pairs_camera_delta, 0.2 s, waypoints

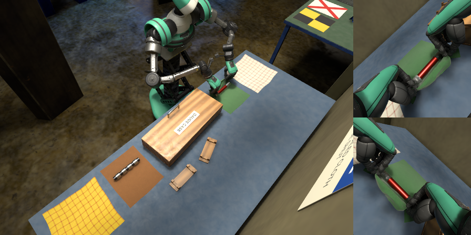R 261 -200 1595, -3 48 88, 87 44 -21, 0, tips 15 35 123, 22 45 124, 3 43 123, -13 47 122, -27 49 110. L 363 -287 1659, -13 55 82, -48 -76 43, 0, tips 15 -38 123, 21 -49 125, 3 -46 125, -11 -42 119, -28 -49 109. Base. Camera 2069, 2 -57 -82

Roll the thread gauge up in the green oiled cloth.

R: position x=+3 y=+1 z=-7 rotation rx=+0.0 ry=-0.7 rz=+0.6 thumb thumb_x=+3 thumb_y=+25 thumb_z=-10 index index_x=-2 index_y=-13 index_z=-7 middle middle_x=+1 middle_y=-4 middle_z=-3 ring ring_x=+0 ring_y=+0 ring_z=+0 little little_x=+0 little_y=+0 little_z=+0 | L: position x=+4 y=+0 z=-5 rotation rx=+0.7 ry=-0.4 rz=+0.3 thumb thumb_x=+5 thumb_y=-35 thumb_z=-19 index index_x=-3 index_y=+23 index_z=-12 middle middle_x=+2 middle_y=+10 middle_z=-6 ring ring_x=+0 ring_y=+0 ring_z=+0 little little_x=+0 little_y=+0 little_z=+0 | base forward=+0 left=+0 turn_left=+0.0
